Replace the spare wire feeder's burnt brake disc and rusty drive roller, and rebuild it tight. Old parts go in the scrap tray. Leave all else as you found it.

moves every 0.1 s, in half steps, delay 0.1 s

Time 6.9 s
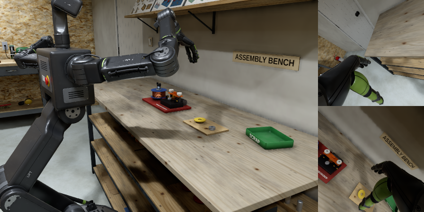C516 R527535567501600500582499557096t515488623i521606624m504606625r487607622l472604602e504527487 L324565735500600500460500408096t515512623i521394624m504394625r487393622l472396602e301540643

B502491489
B502491488
B502491488
B502490488
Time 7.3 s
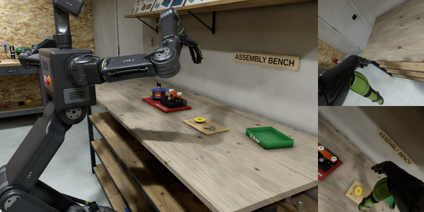C516 R531536559500600501584499554096t515488623i521606624m504606625r487607622l472604602e505527480 L334564734500600500457500410096t515512623i521394624m504394625r487393622l472396602e307540643

B502489487
B502489487
B502490487
B502490487
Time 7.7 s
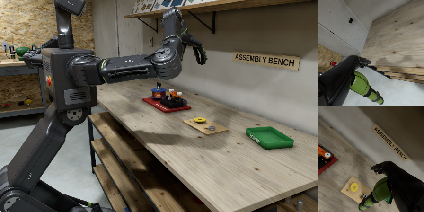C516 R534536550500600501586499550096t515488623i521606624m504606625r487607622l472604602e506527473 L344564732500600500454500411096t515512623i521394624m504394625r487393622l472396602e314540643

B502489486
B502489487
B502490488
B502490488
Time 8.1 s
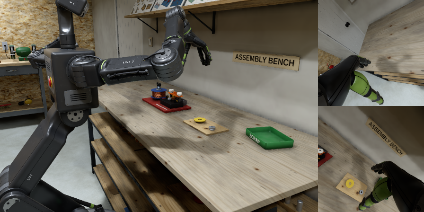C516 R538536541500600501588499547096t515488623i521606624m504606625r487607622l472604602e506527465 L355565731500600500450500413096t515512623i521394624m504394625r487393622l472396602e321540642

B502490488
B502491489
B502492490
B501492490
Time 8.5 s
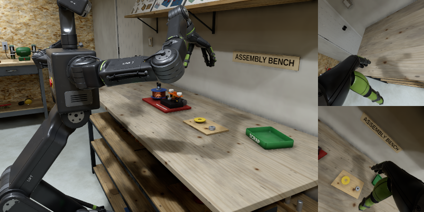C516 R540536533500600501590499544096t515488623i521606624m504606625r487607622l472604602e506527458 L364565729500600500447500415096t515512623i521394624m504394625r487393622l472396602e328540642

B501493491
B501494492
B501494493
B501495493
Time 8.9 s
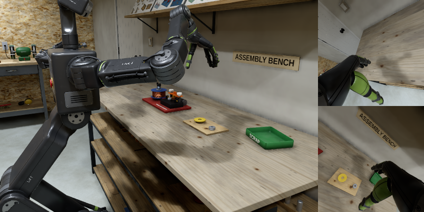C516 R542535528501600500591499542096t515488623i521606624m504606625r487607622l472604602e506527453 L370565728500600500445500416096t515512623i521394624m504394625r487393622l472396602e332540641

B501496495
B501497496
B501497497
hold
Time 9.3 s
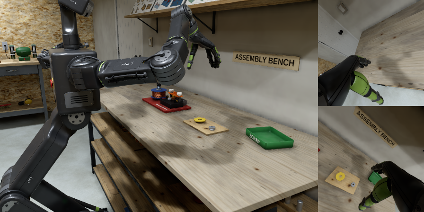C516 R543536525500600500591499540096t515488623i521606624m504606625r487607622l472604602e506527451 L374565727500600500444500417096t515512623i521394624m504394625r487393622l472396602e334540641

hold
hold
hold
hold
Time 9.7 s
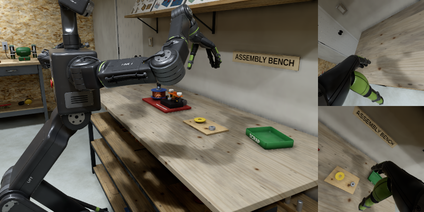C516 R543535524501600500591499540096t515488623i521606624m504606625r487607622l472604602e506527450 L374565727500600500444500417096t515512623i521394624m504394625r487393622l472396602e335540641

hold
hold
hold
hold
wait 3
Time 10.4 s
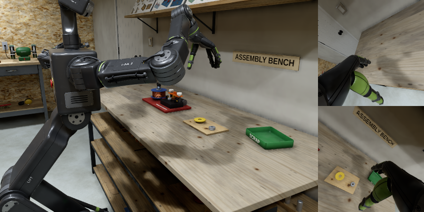C516 R543536524501600500591499540096t515488623i521606624m504606625r487607622l472604602e506527450 L374565727500600500444500417096t515512623i521394624m504394625r487393622l472396602e335540641

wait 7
B498495494
B492484479
B485470461
B480460449
